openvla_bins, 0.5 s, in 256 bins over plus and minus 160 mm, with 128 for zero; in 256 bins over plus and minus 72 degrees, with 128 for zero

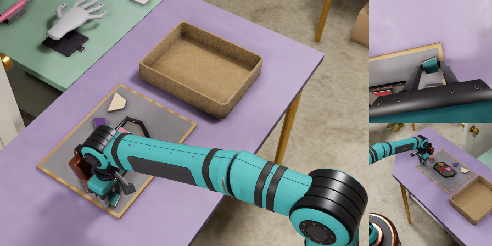R -196 196 1462, -1 62 78, -53 66 -53, 49. Camera 1301, 1 -62 -79

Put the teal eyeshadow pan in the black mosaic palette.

128 128 128 128 128 128 70
